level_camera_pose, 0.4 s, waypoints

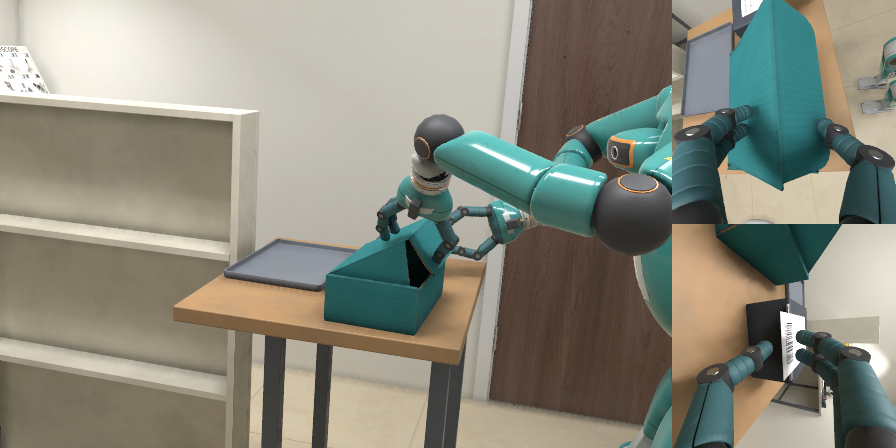R 254 369 1491, -93 35 -7, -36 -93 10, 25, tips 0 -21 145, 12 21 147, -12 20 146. L 147 309 1209, -3 80 59, 85 33 -40, 73, tips 0 46 146, 12 -42 147, -12 -47 147. Base. Camera 447, 1 23 97, 100 -5 0
R564592623407535493464407510025t500500500i500500500m500500500 L537577552497580559585533460073t500500500i500500500m500500500 B500500500

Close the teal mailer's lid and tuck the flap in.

Rm500501500 L536578552492579560583539460061t500491500i500504500m500506500
